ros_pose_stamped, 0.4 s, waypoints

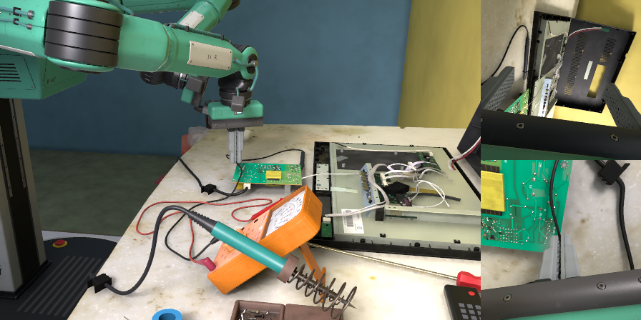R 579 -139 49, -1 1 -100, -92 -38 0, 2. L 548 33 150, 95 4 -31, 31 2 95, 110. Camera 747 -1138 413, -15 93 -35, 99 15 0
right_pose: {position: {x: 0.5795, y: -0.1392, z: 0.0486}, orientation: {x: -0.832, y: 0.555, z: 0.005, w: 0.002}}
right_gripper: {position: 0.0019}
left_pose: {position: {x: 0.5477, y: 0.0328, z: 0.1502}, orientation: {x: 0.559, y: 0.587, z: 0.422, w: 0.408}}
left_gripper: {position: 0.1100}

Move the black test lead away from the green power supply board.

right_pose: {position: {x: 0.5250, y: -0.1205, z: 0.0403}, orientation: {x: -0.772, y: 0.636, z: 0.005, w: 0.002}}
right_gripper: {position: 0.0000}
left_pose: {position: {x: 0.5480, y: 0.0327, z: 0.1500}, orientation: {x: 0.559, y: 0.587, z: 0.421, w: 0.408}}
